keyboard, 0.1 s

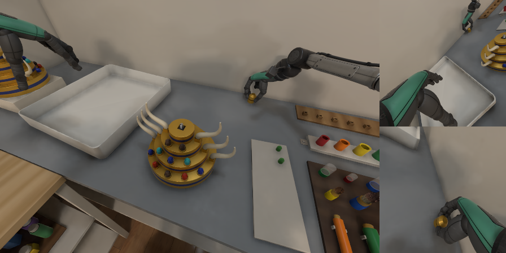R 270 380 545, 0 100 0, -52 0 86, 21, tips 15 29 124, 24 65 125, 6 66 124, -10 41 57, -21 40 52. L -326 182 346, 0 100 0, -57 0 -82, 96, tips 15 12 123, 21 -106 124, 4 -106 125, -13 -107 122, -28 -104 102. Base. Head -3 31. Camera 405, 1 72 70, 100 -1 0

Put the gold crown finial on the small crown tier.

R> r5 x15
